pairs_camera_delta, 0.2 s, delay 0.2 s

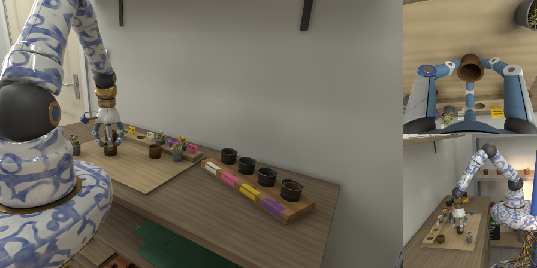R -348 40 987, -5 94 33, -34 -33 88, 46, tips 0 -29 146, 28 16 146, -28 16 147. Base. Camera 435, 5 -94 -33

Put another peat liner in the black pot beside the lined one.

position x=+13 y=-27 z=-14 grip=-15 thumb thumb_x=+0 thumb_y=+6 thumb_z=-2 index index_x=-7 index_y=-4 index_z=-2 middle middle_x=+7 middle_y=-4 middle_z=-2 | base forward=+0 left=+0 turn_left=+0.0
